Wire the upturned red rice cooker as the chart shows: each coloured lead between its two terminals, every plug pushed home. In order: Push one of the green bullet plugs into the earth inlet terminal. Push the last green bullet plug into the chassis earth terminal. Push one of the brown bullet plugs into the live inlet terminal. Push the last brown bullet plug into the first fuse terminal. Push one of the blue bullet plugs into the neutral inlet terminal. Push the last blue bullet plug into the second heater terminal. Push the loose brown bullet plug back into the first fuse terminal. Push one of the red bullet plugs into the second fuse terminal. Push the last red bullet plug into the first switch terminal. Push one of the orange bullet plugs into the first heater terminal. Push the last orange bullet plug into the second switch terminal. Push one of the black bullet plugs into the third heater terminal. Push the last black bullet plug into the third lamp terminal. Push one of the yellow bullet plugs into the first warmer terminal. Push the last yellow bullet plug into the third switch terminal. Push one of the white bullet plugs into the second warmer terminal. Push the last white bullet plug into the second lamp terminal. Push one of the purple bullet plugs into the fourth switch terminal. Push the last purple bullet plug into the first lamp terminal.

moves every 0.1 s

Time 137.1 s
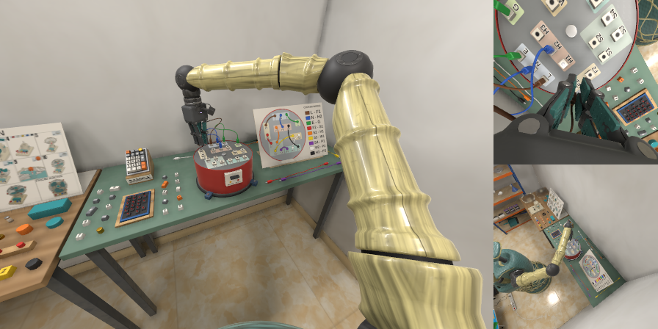C534 R447574408503600498447500415010e555511361 E482534

R500500500
R500501500
R500506500
R500510501
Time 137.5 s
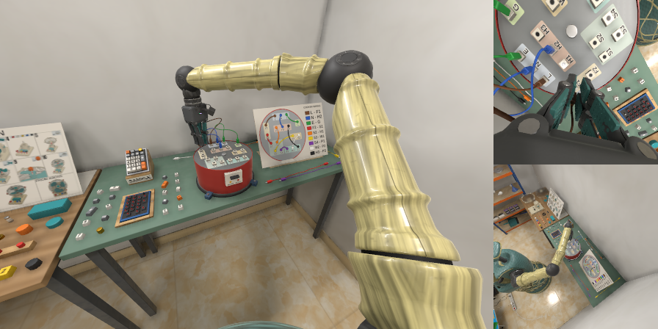C534 R447575408504600498447500415010e555512361 E482534

R500511501
R500508500
R502505499
R503504498
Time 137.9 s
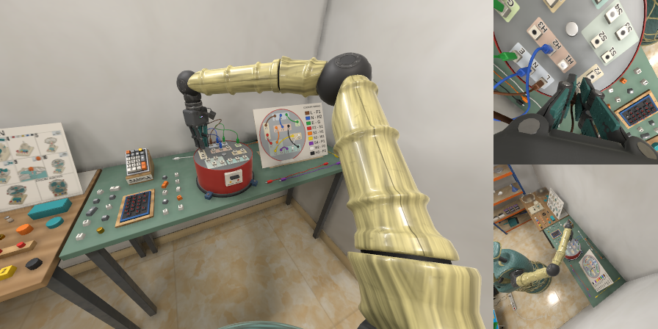C534 R447578408503600499447500415010e556512362 E482534

R504504497
R505504497
R505505497
R505507497499499499495
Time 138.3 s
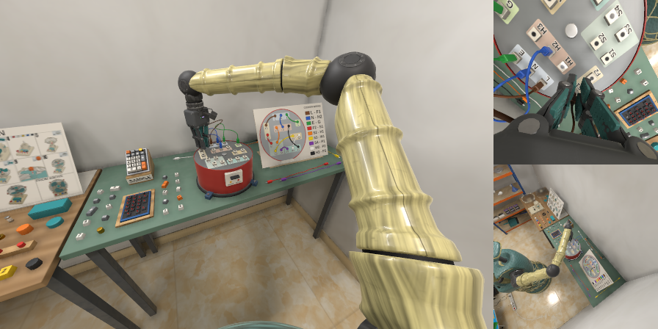C534 R448578407502600499447501415010e558512361 E482534

R503509498
R502511498498500498500
R502512498
R502511498
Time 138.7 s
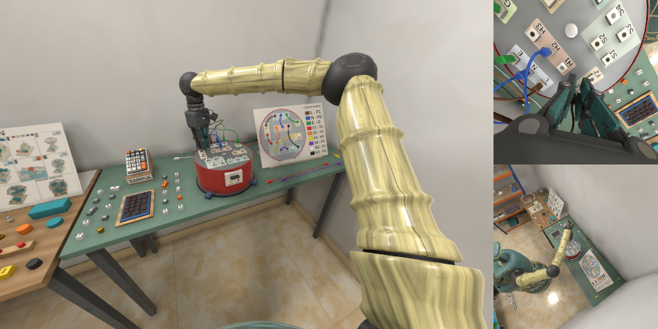C534 R448579407501600500447500415010e559513362 E482534

R502510499
hold
R502506499
R502504499
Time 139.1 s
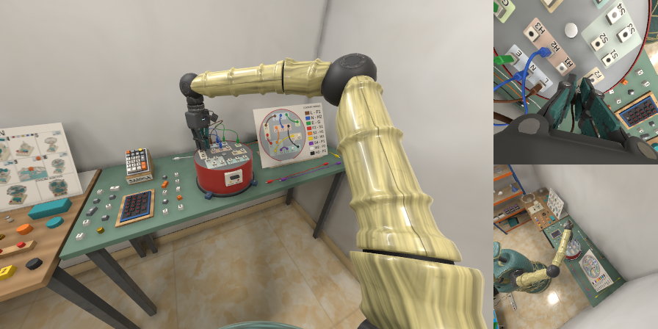C534 R448579407501600499447500415010e558513362 E482534

hold
hold
R500500500500500500500
hold
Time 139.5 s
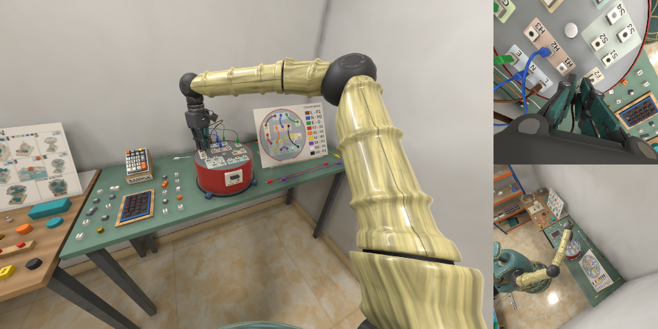C534 R448579407501600499447500415010e558513362 E482534

hold
hold
R500500500500500500510
R500500500500500500507
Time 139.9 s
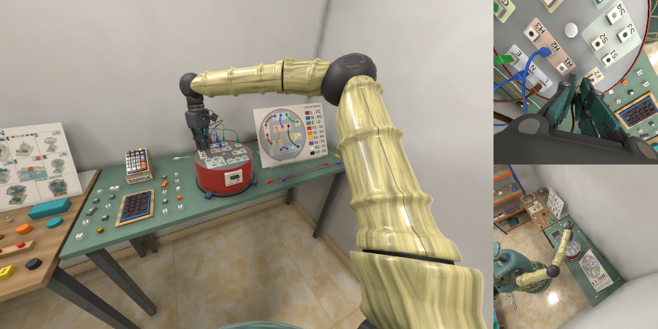C534 R448579407501600499447500415013e558513362 E482534

hold
hold
R501499499500500499504
R509498493499500498500
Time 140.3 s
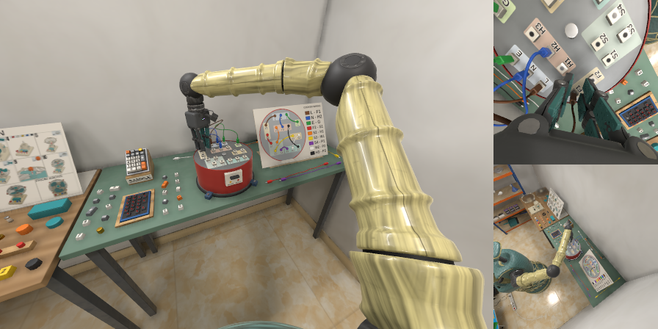C534 R448579407502600499447500415020e558513361 E482534

R517495485499500498500
R520487477499502499500
R519480470499505499500
R516477468499510498500e521484486
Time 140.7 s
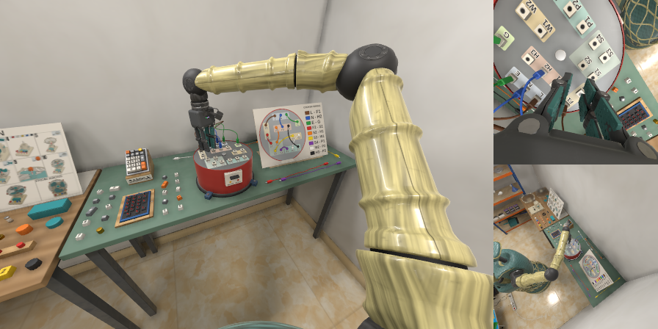C534 R456575398504600498444500417024e566508357 E482534

R516477469499514499500
R516479472499517499500
R516480475499520499500
R514481478500520500500
